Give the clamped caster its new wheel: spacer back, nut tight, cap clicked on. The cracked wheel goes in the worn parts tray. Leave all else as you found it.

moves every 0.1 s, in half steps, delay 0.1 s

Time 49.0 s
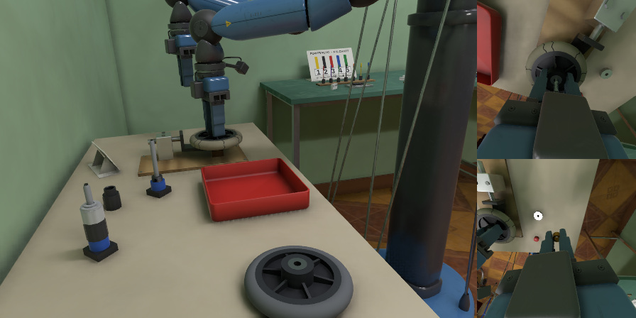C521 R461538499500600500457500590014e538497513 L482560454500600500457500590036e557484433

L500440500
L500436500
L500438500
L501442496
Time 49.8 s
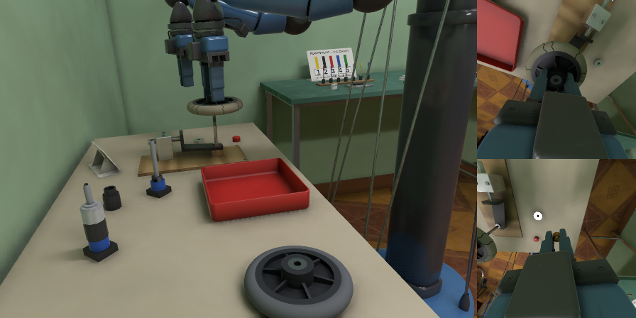C521 R461539500500600500457500590014e538497513 L484539446500600500457500590036e563489428

L526498416
L522498435
L513498458
L507498477
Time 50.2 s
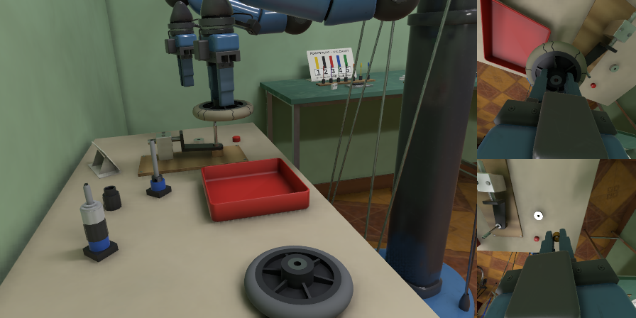C521 R461538499500600500457500590014e538497513 L490538429500600500457500590036e569492422

L503498492
hold
hold
L509498477
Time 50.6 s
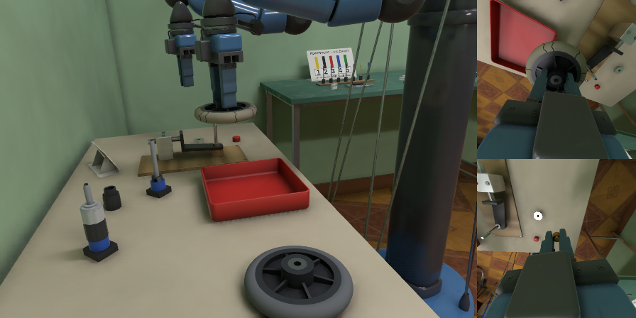C521 R461538499500600500457500590014e538497513 L490538427500600500457500590036e569492422

L520498451
L531500428
L536502415
L536516419
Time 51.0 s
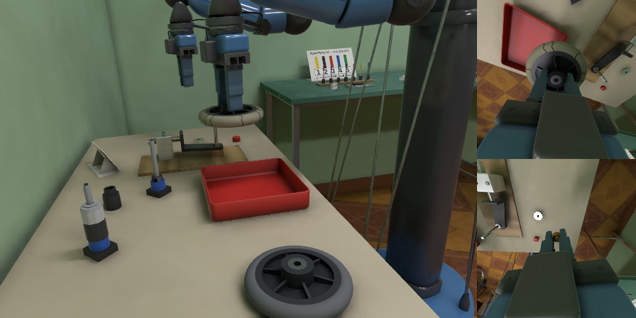C521 R461538499500600500457500590014e538497513 L495539415500600500457500590036e575494417

L530534432
L517558458
L508578481
L503588496
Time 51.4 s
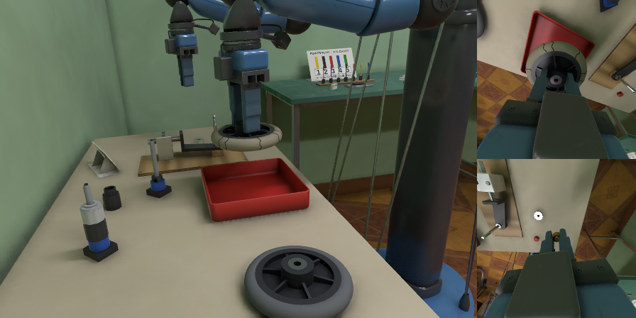C521 R461538499500600500457500590014e538497513 L500546402500600500457500590036e579496415

L502586500
L500566502
L500544502
L500526502
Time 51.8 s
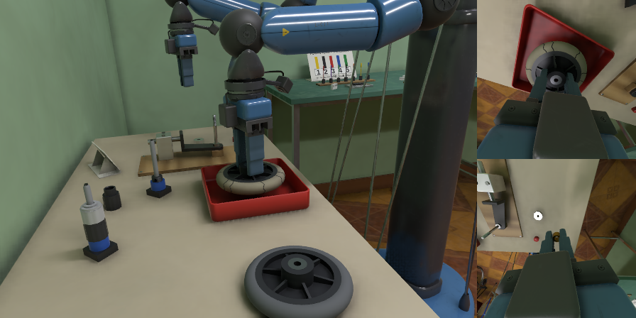C521 R461538499500600500457500590014e538497513 L501566401500600500457500590036e579496415

L500516502
hold
L500500500
hold
